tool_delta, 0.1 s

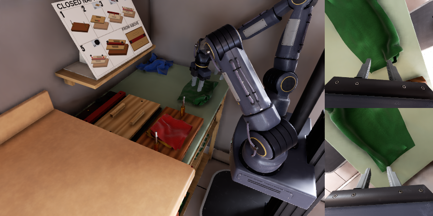R 333 602 1096, -16 98 12, -48 -18 86, 41. L 186 595 959, -7 100 6, 49 9 -87, 41. Base. Camera 680, 1 61 79, 100 -1 0

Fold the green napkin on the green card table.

R510496498503501517504 L495476498495503518504
